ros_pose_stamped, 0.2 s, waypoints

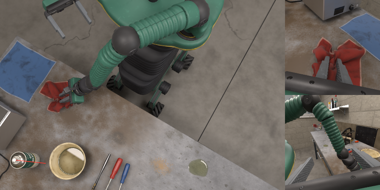R 331 -171 1214, 37 90 -21, 92 -33 19, 110. L 576 -157 920, 46 -52 -72, -76 -65 -1, 20. Camera 623 324 2240, -19 -13 -97, -53 85 0
right_pose: {position: {x: 0.3314, y: -0.1706, z: 1.2141}, orientation: {x: -0.600, y: -0.496, z: -0.553, w: 0.296}}
right_gripper: {position: 0.1100}
left_pose: {position: {x: 0.5755, y: -0.1567, z: 0.9196}, orientation: {x: 0.842, y: -0.388, z: 0.343, w: 0.152}}
left_gripper: {position: 0.0200}

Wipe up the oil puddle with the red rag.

right_pose: {position: {x: 0.3322, y: -0.1708, z: 1.2139}, orientation: {x: -0.600, y: -0.497, z: -0.553, w: 0.296}}
left_pose: {position: {x: 0.5737, y: -0.1572, z: 0.9140}, orientation: {x: 0.844, y: -0.388, z: 0.338, w: 0.153}}
left_gripper: {position: 0.0100}
